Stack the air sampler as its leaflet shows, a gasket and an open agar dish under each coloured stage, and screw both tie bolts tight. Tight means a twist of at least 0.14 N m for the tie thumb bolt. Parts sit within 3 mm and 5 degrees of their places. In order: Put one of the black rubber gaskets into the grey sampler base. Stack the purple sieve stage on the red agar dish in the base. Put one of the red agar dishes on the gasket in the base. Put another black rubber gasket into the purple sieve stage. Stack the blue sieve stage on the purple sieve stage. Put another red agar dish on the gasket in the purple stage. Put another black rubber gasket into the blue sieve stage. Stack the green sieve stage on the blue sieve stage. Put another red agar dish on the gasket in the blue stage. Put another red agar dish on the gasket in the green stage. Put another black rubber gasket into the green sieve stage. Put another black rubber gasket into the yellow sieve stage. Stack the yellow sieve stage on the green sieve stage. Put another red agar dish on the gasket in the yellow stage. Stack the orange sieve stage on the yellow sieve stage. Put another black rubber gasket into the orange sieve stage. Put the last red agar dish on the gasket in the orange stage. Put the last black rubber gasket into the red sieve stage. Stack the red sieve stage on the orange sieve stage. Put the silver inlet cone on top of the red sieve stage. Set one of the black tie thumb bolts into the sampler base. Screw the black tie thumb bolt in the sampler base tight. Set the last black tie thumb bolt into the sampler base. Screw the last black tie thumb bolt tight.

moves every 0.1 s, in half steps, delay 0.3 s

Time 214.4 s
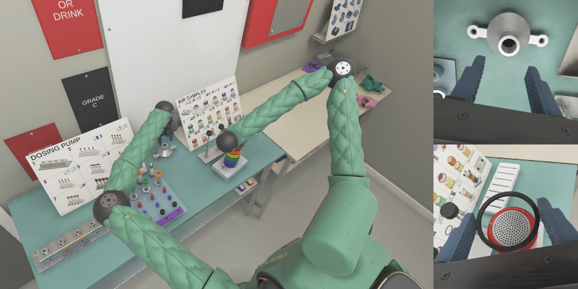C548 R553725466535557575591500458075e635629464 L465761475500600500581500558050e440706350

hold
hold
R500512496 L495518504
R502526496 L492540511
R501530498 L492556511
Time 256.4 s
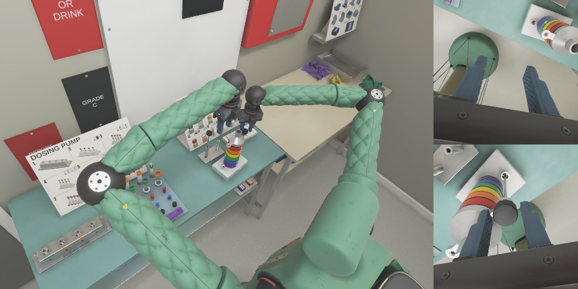C548 R562728475500600500593500537036e688663473 L529683431500600500562500578046e446651339

R500498496500394500500
R499496497500390500500e489514508
R499496497500392500500
R500498496500392500500e490510506
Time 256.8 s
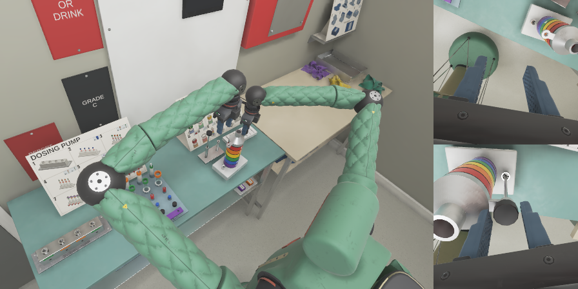C548 R562728475500600500536500593036e689666474 L529683431500600500562500578046e446651339

R500498496500392500500
R499496497500390500500
R501496498500390500500e492514507
R499496497500390500500
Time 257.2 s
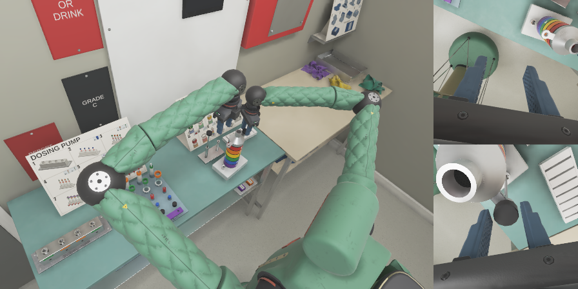C548 R562728475500600500456500590036e689669474 L529683431500600500562500578046e446651339

R500496496500392500500e487512507
R500498496500394500500
R500496496500392500500e492514507
R499496497500392500500
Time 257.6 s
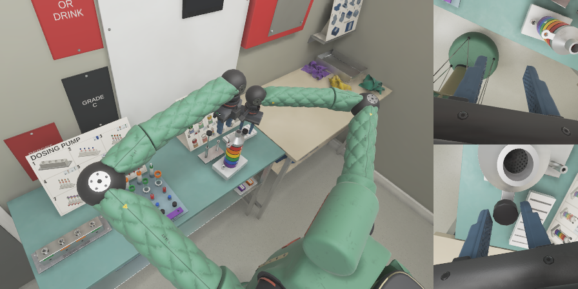C548 R562727475500600500404500527036e689672475 L529683431500600500562500578046e446651339

R499498497500392500500e490510506
R502498496500392500500
R500494496502392501500e490512506
R499496497502398501500
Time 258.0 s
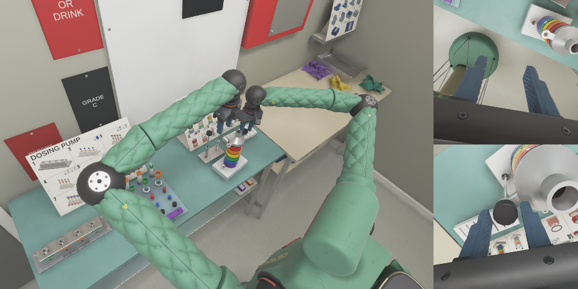C548 R562727475500600500410500457036e689674476 L529683431500600500562500578046e446651339

R499498497500440500500
R501498498500480500500
hold
R500496496501500498483
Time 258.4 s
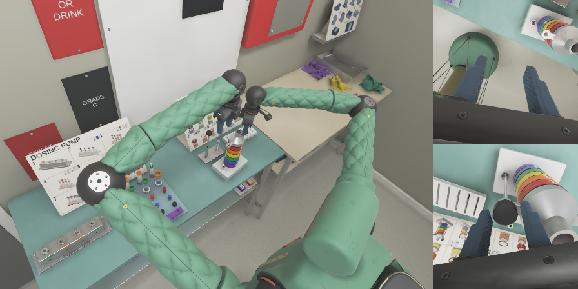C548 R562727475500600500470500405036e689676477 L529683431500600500562500578046e446651339

hold
hold
hold
hold
